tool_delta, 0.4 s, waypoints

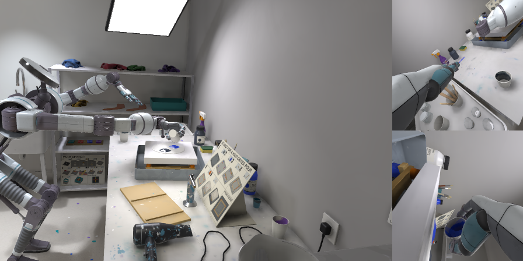R -89 568 1836, 9 22 -97, 92 -39 0, 52, tips 21 20 153, 30 93 155, 5 93 155. L -531 529 2434, 1 100 0, -99 1 17, 35, tips 73 -128 92, 38 -177 119, 6 -190 126. Base. Camera 1560, 2 27 96, 100 -8 0

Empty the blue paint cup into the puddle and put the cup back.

R498499504503511506485t500505500i500497500m500498500 L500500500500500500501t500500500i500500500
